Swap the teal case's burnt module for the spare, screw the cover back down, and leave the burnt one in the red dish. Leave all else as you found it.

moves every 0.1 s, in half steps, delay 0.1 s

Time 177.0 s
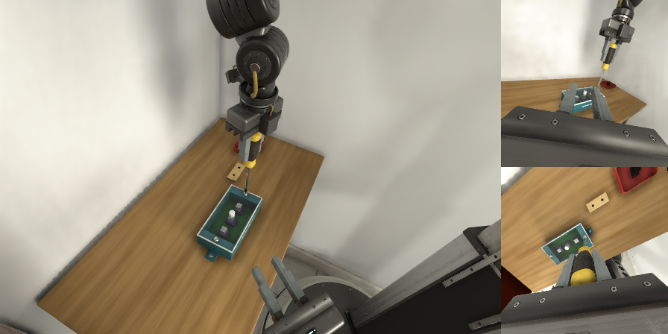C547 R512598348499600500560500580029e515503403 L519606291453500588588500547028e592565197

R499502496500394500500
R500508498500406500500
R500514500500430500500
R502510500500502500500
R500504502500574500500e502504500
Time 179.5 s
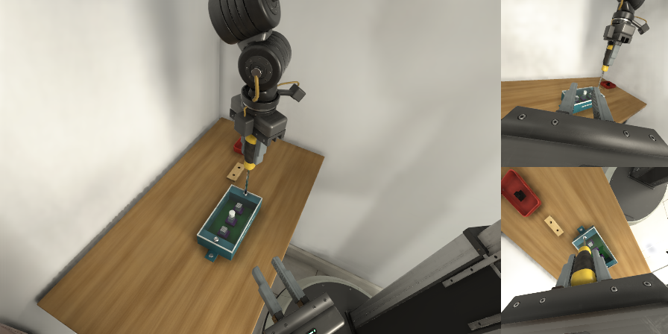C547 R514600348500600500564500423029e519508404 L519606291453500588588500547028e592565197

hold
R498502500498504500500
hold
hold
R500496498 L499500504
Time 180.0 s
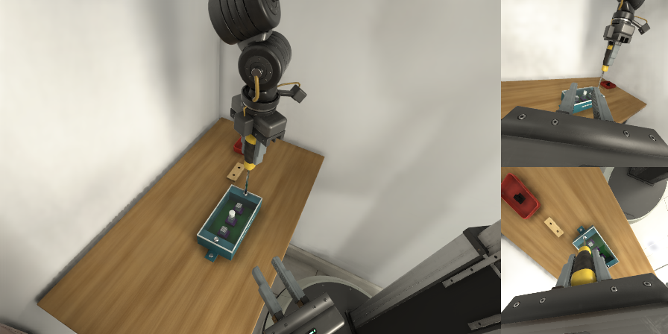C547 R514600348500600500563500422029e519508404 L519606291453500588588500547028e592565197

R499490494500498500500 L495500507500498500500
R497476480500480500500e477482483 L492500513
R495464462498456500500e457464466 L491500519
R492468441500430500500e437460438 L489500522
R487476421502410500500e431474415 L487502524
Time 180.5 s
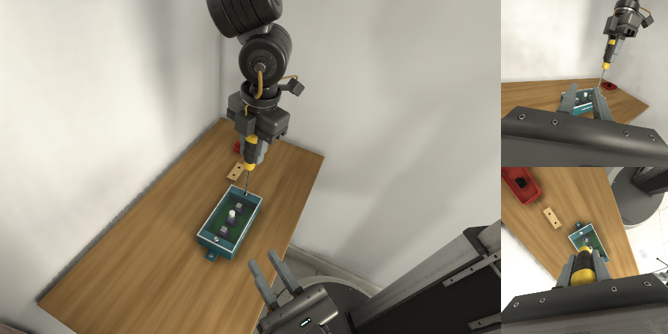C547 R513596343500600499579500439029e514504401 L517606295452500588588500548028e591565200

R485486409502398500500e433480398 L485502522
R485492405502394500500e438478392 L483500525
R485494409500398500500e451480396 L484500529
R488494415500408500500 L484500532
R493496436500428500500 L483500537
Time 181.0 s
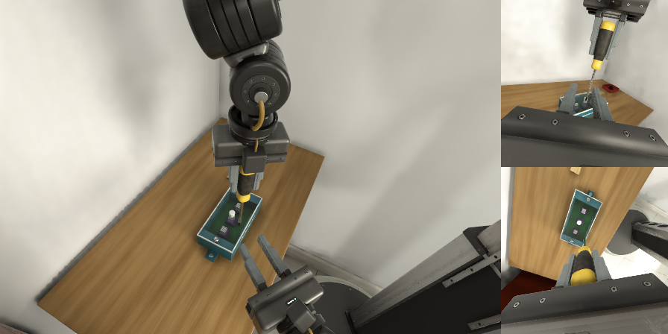C547 R509593319500600500596500527029e497498375 L513606302452500588588500548028e586565207

R494496458500452500500 L479498539
R495498480500476500500 L479500537
L483502535
L488500526
L492500517
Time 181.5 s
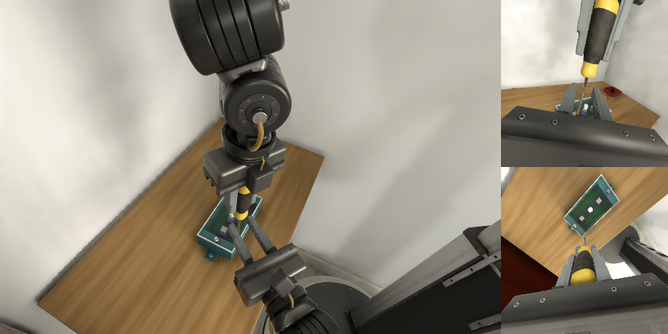C547 R508592311500600501583500555029e494497364 L507606311452500588588500548028e580565216

L497500506
L498500500
hold
hold
L500500500500500500472
hold
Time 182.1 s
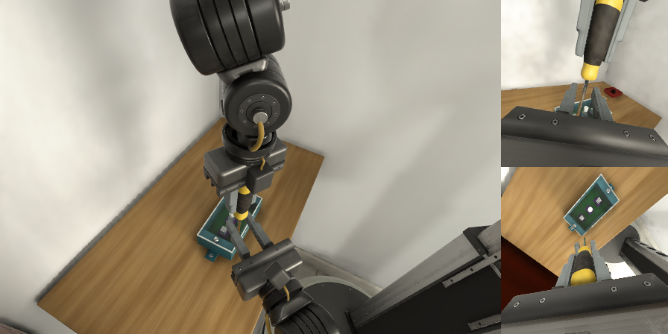C547 R508592311500600501584500555029e494497364 L507606313452500588588500548028e579564218

hold
hold
hold
hold
hold
hold
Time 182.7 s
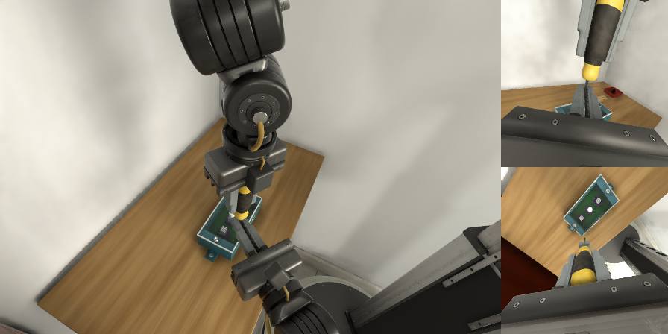C547 R508592311500600501584500555029e494497364 L507606313452500588588500548005e579564218

R500500498500500500523
hold
hold
hold
L500498500
hold
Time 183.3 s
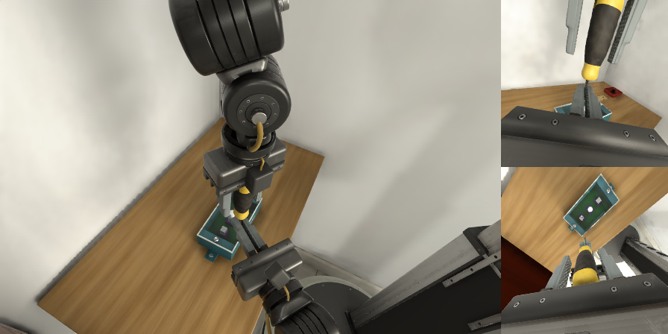C547 R508592311500600501584499555052e494497364 L507606313452500588588500548005e579564218

hold
hold
R502500502500480500516
R502498502500460500500
R500498500500438500500
R502500500500422500500 L500500500499500504500
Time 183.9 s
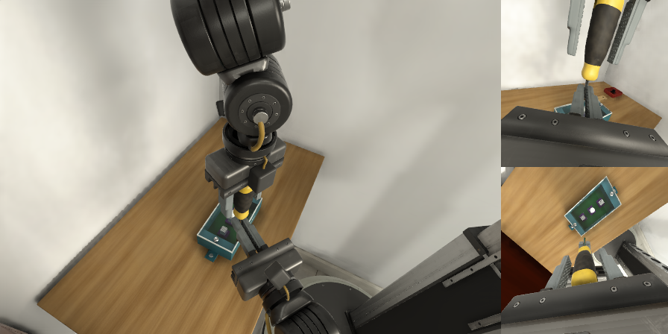C547 R508592311500600501575500566059e494497364 L507606313452500588588500548005e579564218

R513500506500414500500e496486499 L500500500490500518500
R526498512500412500500 L500498500481500535500
R544502522500412500500 L500498500466500559500
R559512530500412500500 L500500500455500581500
R561526532500418498500 L502500502450500592500
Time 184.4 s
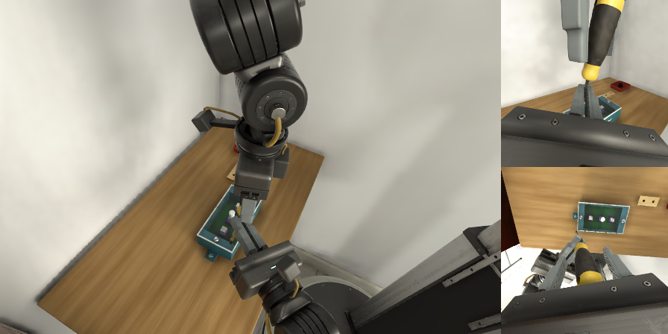C547 R513592314500600500506500600068e494495364 L507606313452500588584530546005e577564216

R555538529500430498492 L500498502449500596500
R542550522498452500500 L500498500447500596500
R530554514498472500482e518542512 L500500498450500592500
R517546508500488500500 L502500500462500572500
R508532501500498500460 L500498500473500550500
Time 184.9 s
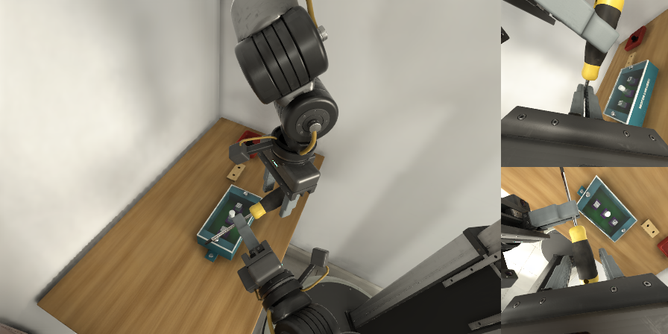C547 R526603320500600499453501588050e498505368 L507606313452500588523596512005e572562213

R504518501500500500460 L500500500486500526500
R500506500500500500464
hold
hold
hold
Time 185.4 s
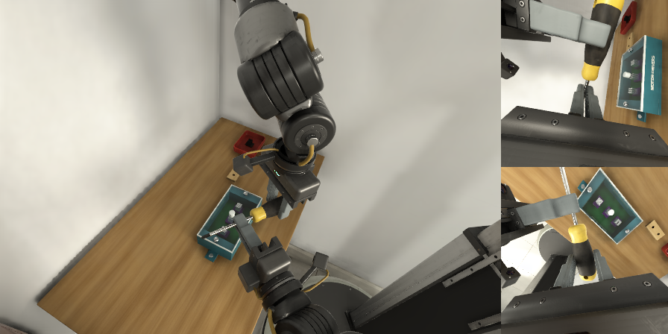C547 R527608320500600500452500588033e499508368 L507606313452500588500600500005e570561213

hold
R502500500
hold
hold
L500498500500500500523
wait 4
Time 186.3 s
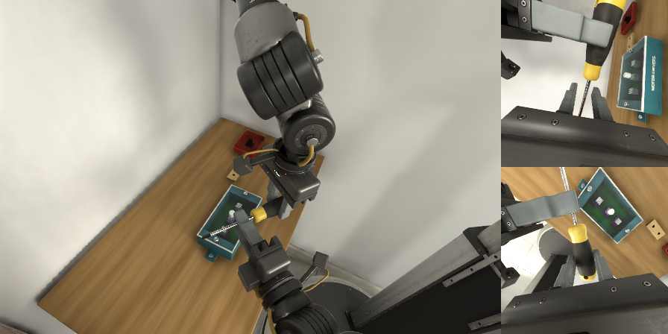C547 R527608321500600500452501588033e499509368 L507606313452500588500600500028e570561213

hold
L505500491
R498500500500502500500 L512500482
R487502506500516502500 L520500467
R474506514500534502500 L526500454
R453510525499560504500 L527500450
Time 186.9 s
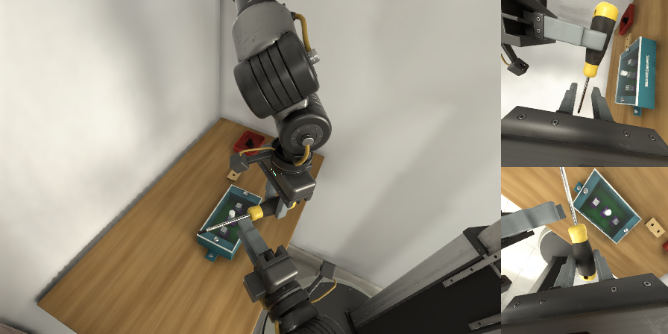C547 R525608321500600500460500592033e499508369 L510606308452500588500600500028e572562208

R432514536499584508500 L528500452
R417514544499598508500 L521500463
R412512547497606508500e517492546 L515500476
R412512547495608511500e516494540 L507500489
R412512547495608511500
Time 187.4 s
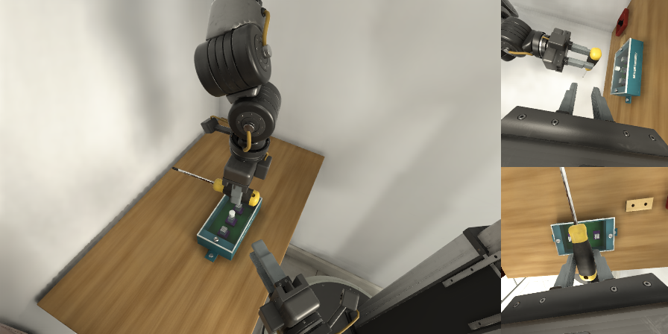C547 R505612332494600501542501591033e504508381 L515606298452500588500600500028e577562197

R412514547493608511500
R412516547491608511500
R416524546491608511500
R421534541490606514500e514526502
R428548536488604514500e515536492
